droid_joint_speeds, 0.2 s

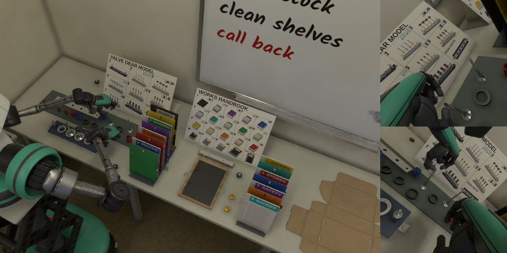R joints 31 53 -53 120 23 -66 55, 446 -159 102, 0 1 -100, 99 11 0, 16, tips 17 25 107, 17 68 108, 6 43 74, -10 40 66, -21 39 60. L joints 48 8 -51 71 24 -56 19, 596 -46 108, 8 -3 -100, -88 47 -8, 13, tips 17 -27 107, 17 -66 108, 6 -43 74, -10 -40 66, -21 -39 59. Torso joints 298. Base. Camera -273 -937 1576, 54 25 -80, 46 -89 3

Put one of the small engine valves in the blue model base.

[0.00, 0.00, 0.00, 0.00, 0.00, 0.00, 0.00, 0.84, 0.000, 0.000, 0.000, 0.000, 0.000, 0.000, 0.000, 0.000, 0.000, 0.000, 0.000, 0.000, 0.000, 0.000, 0.000, -0.05, -0.03, -0.02, -0.14, -0.03, 0.16, -0.02, 0.91, 0.000, 0.000, 0.000, 0.001, 0.008, 0.000, 0.000, 0.000, 0.000, 0.000, 0.000, 0.000, 0.000, 0.000, 0.000, 0.000, 0.000, 0.000, 0.00]
